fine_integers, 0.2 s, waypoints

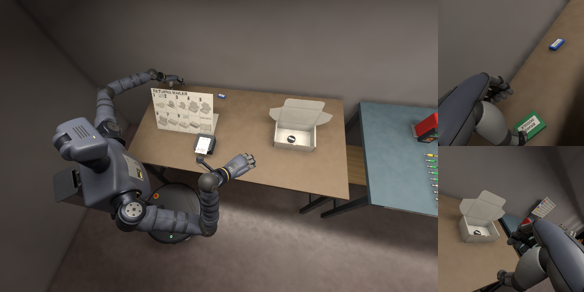R 574 -256 1213, 40 7 -92, 90 15 40, 47, tips 15 16 124, 21 78 125, 4 78 125, -13 78 122, -27 80 109. L 532 594 951, 11 -19 -98, -96 -26 -6, 69, tips 15 -5 124, 21 -89 125, 4 -89 125, -12 -89 122, -28 -91 108. Base. Camera 406 -525 2022, 13 44 -89, 88 -47 -10
57357,-25626,121336,18381,21643,4574,4683,1488,1611,12420,2103,7765,12498,361,7823,12510,-1257,7817,12154,-2743,8004,10940,53166,59406,95145,24096,-18618,3179,6884,1534,-495,12389,2094,-8869,12501,403,-8888,12529,-1219,-8949,12172,-2762,-9090,10849,0,0,0

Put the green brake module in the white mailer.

57355,-25647,121400,18355,21808,4559,4649,1495,1591,12420,2100,7779,12487,364,7825,12506,-1254,7824,12153,-2747,8017,10939,53146,59506,90948,24164,-18561,3101,6884,1548,-463,12389,2092,-8805,12534,405,-8875,12542,-1222,-8931,12172,-2771,-9066,10857,0,1,-2
